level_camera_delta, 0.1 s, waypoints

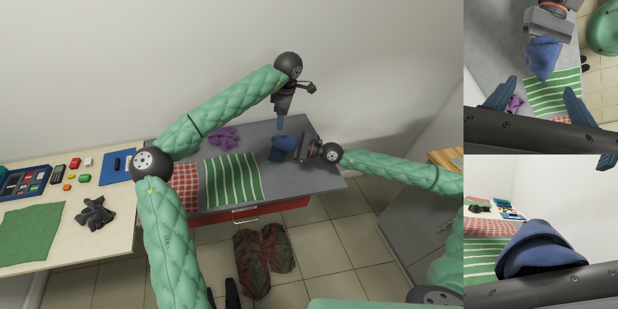R 140 714 677, -94 -5 33, 31 -46 83, 8. L 143 593 676, 0 100 -1, -34 -1 -94, 75. Base. Camera 1645, -6 75 65, 100 7 0

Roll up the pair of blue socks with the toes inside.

R500500500550502482499 L500501500500500500500 B500500500
